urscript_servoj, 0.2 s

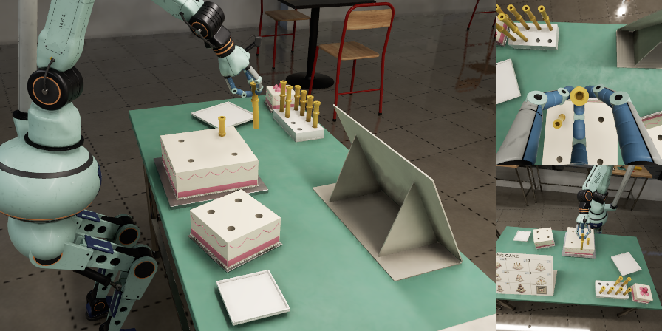R joints 35 5 109 41 33 64, 469 -243 263, 54 -5 -84, -52 -81 -28, 13, tips 0 -16 146, 14 8 146, -10 6 144. Torso joints 153. Base. Camera -190 -1422 779, 42 76 -50, 88 -47 1
servoj([0.6139, 0.0823, 1.9060, 0.7074, 0.5818, 1.1181])
rq_move(231)
set_thumb([0.000, -0.016, 0.146])
set_index([0.014, 0.008, 0.146])
set_middle([-0.010, 0.006, 0.144])
set_torso([0.153])
set_base([0.000, 0.000, 0.0000])

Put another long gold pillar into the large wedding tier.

servoj([0.7111, 0.0384, 1.9757, 0.6964, 0.5920, 1.1174])
rq_move(255)
set_thumb([0.000, -0.006, 0.141])
set_index([0.003, -0.003, 0.139])
set_middle([-0.004, 0.001, 0.140])
